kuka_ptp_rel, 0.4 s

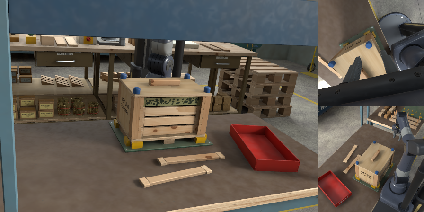R joints 55 2 84 0 95 -134, 240 -260 385, 0 0 -100, -98 19 0, 46. Torso joints 481. Base. Camera 1649 -642 635, -87 36 -34, 35 93 10

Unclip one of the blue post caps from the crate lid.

PTP_REL {A1 -4.39, A2 1.96, A3 -2.48, A4 -0.47, A5 0.62, A6 -5.06}
